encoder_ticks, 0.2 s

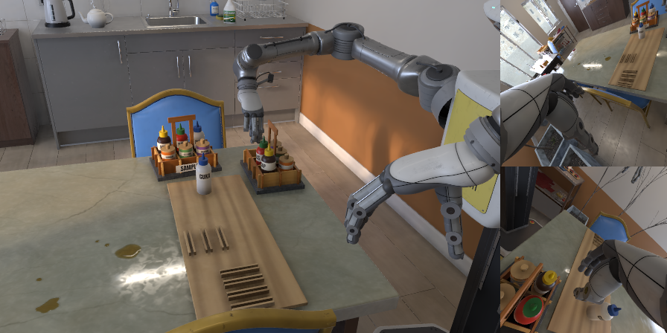R joints 69 86 -70 89 136 -76 -85, 568 -447 195, 4 1 -100, -11 99 1, 35, tips 14 25 134, 25 76 136, 7 76 135, -11 43 71. L joints 21 86 26 130 103 -93 25, 454 399 428, 0 0 -100, -91 42 0, 104, tips 9 10 133, 25 -112 135, 7 -113 135, -11 -113 131. Torso joints 675. Base. Camera 694 829 763, -8 -88 -47, -100 8 1
2830,3023,1250,3065,3592,1183,1081,35,14,25,134,25,76,136,7,76,135,-11,43,71,2285,3029,2349,3525,3224,993,2337,104,9,10,133,25,-112,135,7,-113,135,-11,-113,131,675,0,0,2048

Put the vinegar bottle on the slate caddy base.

2827,3028,1248,3084,3567,1278,1173,34,14,25,134,25,76,136,7,76,135,-11,43,71,2285,3029,2349,3525,3224,993,2336,104,9,10,133,25,-112,135,7,-113,135,-11,-113,131,675,0,0,2048
